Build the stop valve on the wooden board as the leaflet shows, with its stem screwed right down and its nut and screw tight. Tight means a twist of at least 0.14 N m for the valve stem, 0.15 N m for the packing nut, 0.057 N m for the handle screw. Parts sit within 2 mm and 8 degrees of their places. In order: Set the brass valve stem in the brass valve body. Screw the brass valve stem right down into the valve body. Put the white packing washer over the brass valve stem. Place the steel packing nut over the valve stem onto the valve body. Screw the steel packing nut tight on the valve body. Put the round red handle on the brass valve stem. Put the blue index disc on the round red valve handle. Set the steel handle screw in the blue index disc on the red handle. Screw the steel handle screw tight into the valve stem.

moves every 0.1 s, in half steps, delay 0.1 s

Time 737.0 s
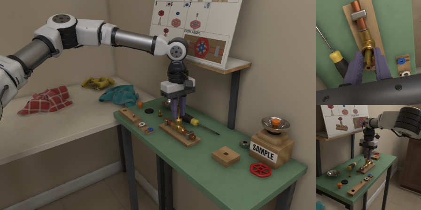C525 R516600444500600500413500450020e427527454

hold
hold
hold
R500500500500506500500
R500500500500528500500
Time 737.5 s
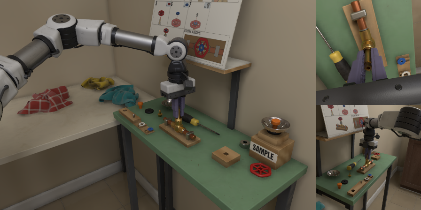C525 R516600444500600500413500450011e427526454

R500500500500556500500
R500500500500586500500
R500500500500604500500
R500500500500612500500
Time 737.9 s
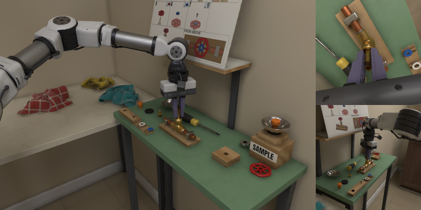C525 R516600444500600500401500483011e427529454

R500500500501614498500
R500500500501614498500
R500500500501614498500
R500500500501614498500
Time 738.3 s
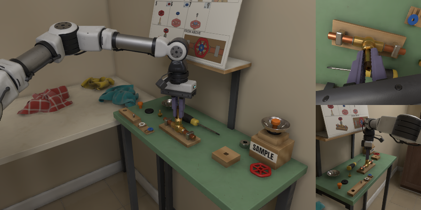C525 R516601444500600500419500558011e427533456

R500500500500616497500
R500500500500616497500
R500500500500614497500
R500500500500614497500
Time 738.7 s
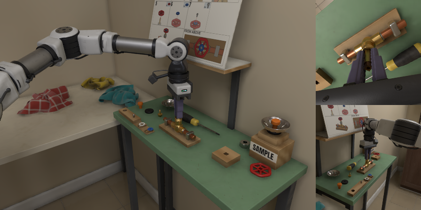C525 R516601444499600500486500599011e427536457

R500500500500614497500
R499500502500614497500
R499500502498614499500
R499500502500614500500
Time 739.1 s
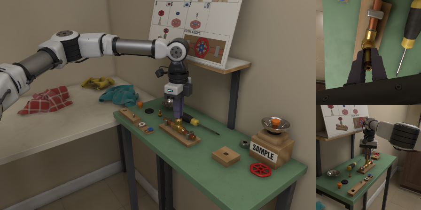C525 R516601444500600500561500580011e427539457

R499500502501614498500
R499500502500614500500
R499500502500614500500
R499500502501614498500
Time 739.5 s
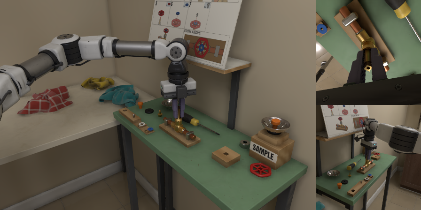C525 R516601444500600500599500512011e427542458

R500500503501614498500
R500500503500614500500
R502498501501616498500
R502498501501616498500
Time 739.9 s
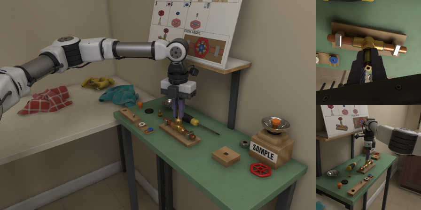C525 R516601444499600500578500437011e427544458

R502498501501610498500
R502498501501594498500
R502498501500572497500
R502498501500540497500
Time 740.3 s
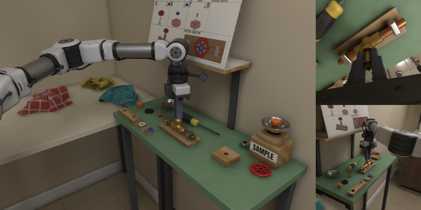C525 R516601444499600500514500401011e427546458

hold
R502498501500502500500
hold
hold
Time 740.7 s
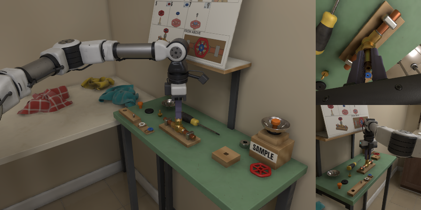C525 R516601444499600500496500400011e427546458

R500500500500500500500
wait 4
R500500500500500500514
R500500500500500500509
hold
hold
hold
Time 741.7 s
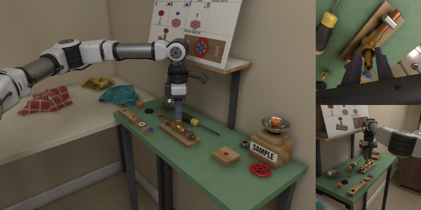C525 R516601444499600500495500400020e427546458

hold
R500498500500488500500
R500496500500466500500
R502492501498440499500
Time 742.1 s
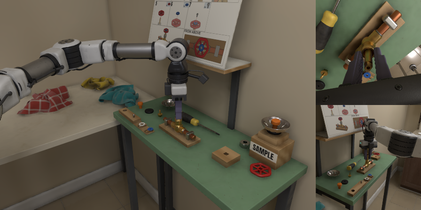C525 R516601444499600500501500400020e427546458

R500490500498416499500
R500488500500402500500
R500488500500396500500
R500488500500394500500
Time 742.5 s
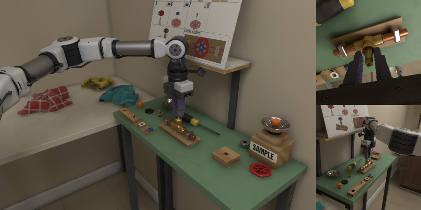C525 R516599444500600500557500418020e426544458

R500488500499394502500
R500488500499396502500
R500488500500396500500
R500488500500394500500
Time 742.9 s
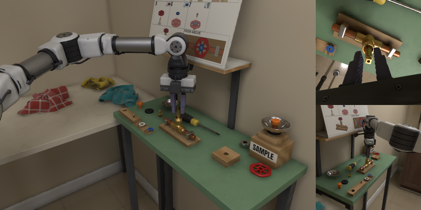C525 R516597444500600500597500477020e427540458

R500488500500394500500
R500490500500398500500
R500490500498406499500
R500490500498420499500
